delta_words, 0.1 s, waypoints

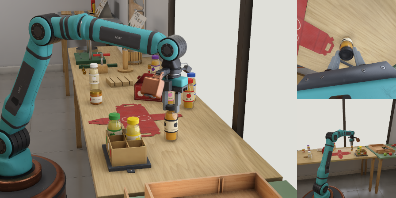R 84 531 1524, 0 100 0, 84 0 -54, 38. Base. Camera 656, 0 31 95, 100 0 0

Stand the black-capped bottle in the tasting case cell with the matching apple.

R up 40 tipaway 0 close 10 B500500500
